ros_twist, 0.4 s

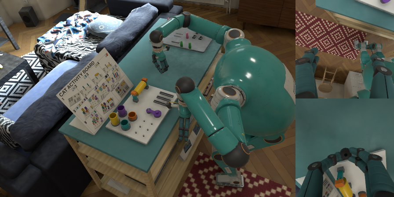R 498 -78 901, 0 0 -100, -87 50 0, 16, tips 0 -17 145, 12 18 146, -12 15 146. L 241 378 1007, 0 0 -100, 0 -100 0, 126, tips 0 75 145, 12 -74 147, -12 -74 147. Base. Camera 75 1052 1923, 30 -62 -72, -94 -29 -14

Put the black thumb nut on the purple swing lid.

right_twist: {linear: {x: 0.005, y: 0.272, z: 0.001}, angular: {x: 0.00, y: 0.01, z: 0.64}}
right_gripper: {position: 0.001}
right_thumb: {thumb_x: 0.000, thumb_y: 0.000, thumb_z: 0.000}
right_index: {index_x: 0.000, index_y: 0.000, index_z: 0.000}
right_middle: {middle_x: 0.000, middle_y: 0.000, middle_z: 0.000}
left_twist: {linear: {x: 0.000, y: 0.000, z: 0.000}, angular: {x: 0.00, y: 0.00, z: 0.00}}
left_gripper: {position: 0.126}
left_thumb: {thumb_x: 0.000, thumb_y: 0.000, thumb_z: 0.000}
left_index: {index_x: 0.000, index_y: 0.000, index_z: 0.000}
left_middle: {middle_x: 0.000, middle_y: 0.000, middle_z: 0.000}
cmd_vel: {linear: {x: 0.000, y: 0.000}, angular: {z: 0.000}}
